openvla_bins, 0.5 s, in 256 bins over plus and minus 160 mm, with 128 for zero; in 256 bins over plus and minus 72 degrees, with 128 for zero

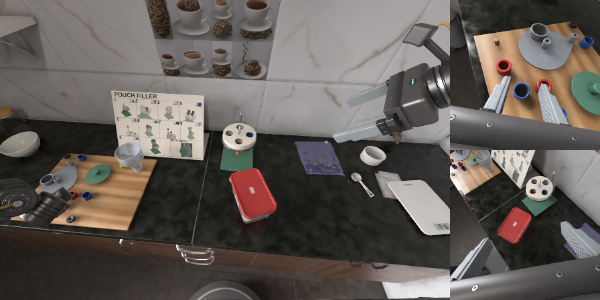R 255 -67 382, -50 21 84, 54 -69 49, 110. L -622 187 673, -60 12 79, 58 -61 54, 46. Base. Camera 708, 0 -66 -75

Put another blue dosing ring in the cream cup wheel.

128 128 128 128 128 128 255 128 130 130 128 127 128 106 128 128 128
